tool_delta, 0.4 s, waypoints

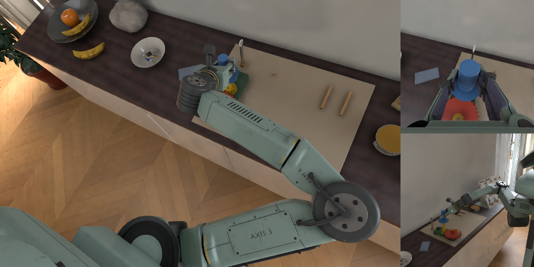R -67 644 458, 22 64 73, 97 -6 -25, 36. Base. Camera 816, -20 92 35, 98 21 0

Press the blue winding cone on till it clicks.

R492499507500501501464 B500500500
